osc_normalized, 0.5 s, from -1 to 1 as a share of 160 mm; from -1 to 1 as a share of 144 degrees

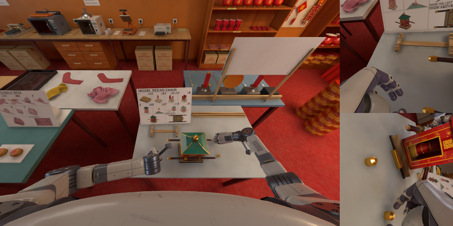R 502 -353 823, 48 13 -87, -26 97 0, 18, tips 15 24 124, 15 70 125, 7 44 74, -10 40 66, -21 39 60. L 348 63 902, 0 -34 -94, -76 -61 22, 21, tips 15 -29 124, 24 -65 125, 6 -65 125, -10 -40 66, -21 -39 59. Base. Head 0 51. Camera 126 0 1613, 63 0 -78, 0 -100 0

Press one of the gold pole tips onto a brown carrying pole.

[-0.003, 0.003, -0.021, 0.000, 0.000, 0.000, 0.71, -0.002, 0.037, -0.002, 0.000, -0.023, -0.002, 0.000, 0.000, 0.000, 0.000, 0.000, 0.000, 0.000, 0.000, 0.000, 0.000, 0.000, 0.000, 0.000, 0.000, 0.000, 0.56, 0.000, 0.000, 0.000, 0.000, 0.000, 0.000, 0.000, 0.000, 0.000, 0.000, 0.000, 0.000, 0.000, 0.000, 0.000, 0.000, 0.000, 0.000, 0.000, 0.000]
